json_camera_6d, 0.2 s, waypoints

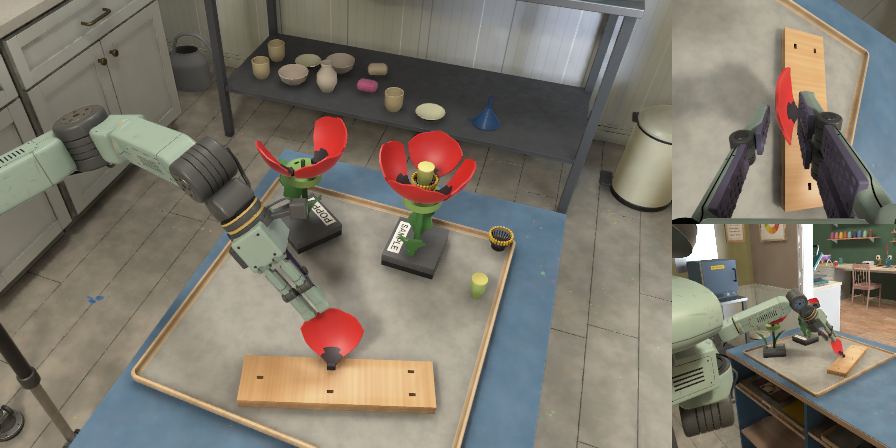R -35 110 882, 59 75 30, -4 41 -91, 26. Base. Camera 816, 0 -72 -70
{"arm": {"position": [-0.035, 0.110, 0.882], "rotation": [0.805, -0.527, -0.272, -0.042, 0.406, -0.913], "gripper": 0.026}, "base": [0.000, 0.000, 0.000]}

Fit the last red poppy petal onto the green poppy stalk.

{"arm": {"position": [-0.007, 0.144, 0.899], "rotation": [0.806, -0.526, -0.271, -0.042, 0.406, -0.913], "gripper": 0.026}, "base": [0.000, -0.001, 0.000]}
